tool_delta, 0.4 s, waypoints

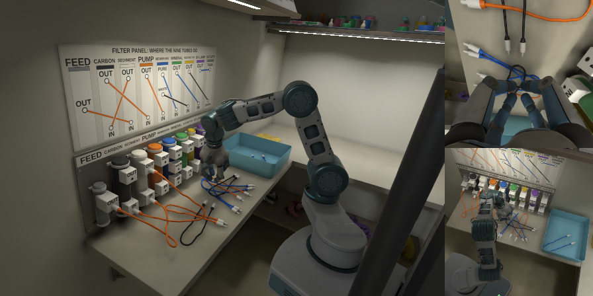R 12 518 908, 7 96 26, -47 -20 86, 19, tips 0 -19 157, 19 0 157, 0 19 157, -18 0 157. Base. Camera 1472, 3 40 92, 100 -8 0

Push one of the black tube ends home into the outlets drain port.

R551462522504499506501t500500500i501500500m500501500 B500500500
